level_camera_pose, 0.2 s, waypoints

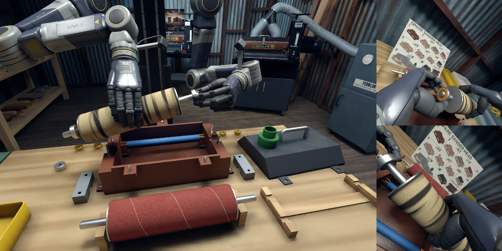R -139 225 463, -6 100 -2, 25 0 -97, 65, tips 16 8 124, 22 88 126, 5 88 125, -11 89 122, -27 85 109. L 23 187 495, -96 20 -20, -20 2 98, 25, tips 16 -26 124, 24 -69 126, 6 -64 125, -10 -43 56, -22 -42 51. Base. Camera 397, 0 48 88, 100 0 0
R465556366494600498525500403065t500500500i500500500m500500500r500500500l500500500 L506547374404520480480502598025t500500500i500500500m500500500r500500500l500500500 B500500500

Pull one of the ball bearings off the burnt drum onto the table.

R465556366494600498525500403050t498553483i499471496m500483497r501492500l501497500 L506547374404520480486528595010t497470489i497521493m500508497r499500500
